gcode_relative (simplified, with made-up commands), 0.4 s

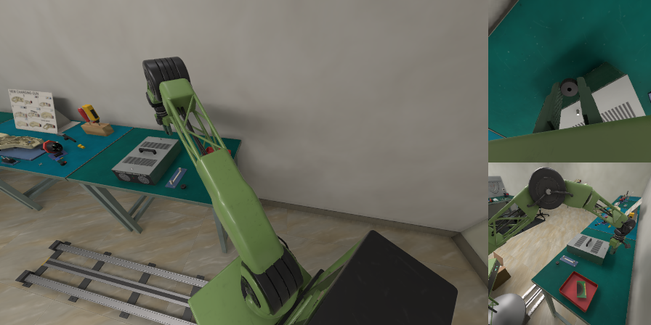R 1055 -63 92, 1 0 -100, -95 -32 -1, 26. Camera 4 142 693, 57 -47 -67, -63 -78 0

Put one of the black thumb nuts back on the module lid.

G91 G1 X-17.6 Y49.7 Z26.3 A0.4 B0.3 C6.6 S20.6
